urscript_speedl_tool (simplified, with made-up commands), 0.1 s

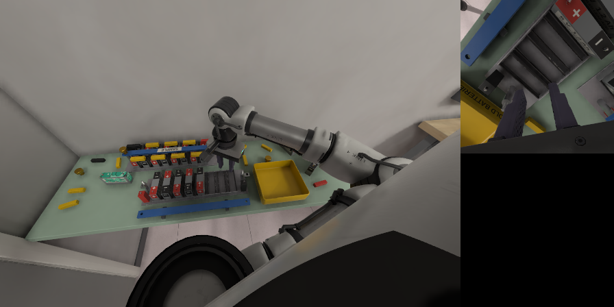R -15 447 334, 0 100 -1, -91 0 42, 31. Base. Head -28 48. Camera 544, 0 75 66, 100 0 0

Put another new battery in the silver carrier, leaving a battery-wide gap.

speedl(in_tool([-0.140, -0.142, 0.008, -0.02, 0.01, 1.06]), a=5)
rq_move(154)
set_base([0.000, 0.000, 0.00])
set_head([0.00, 0.00])
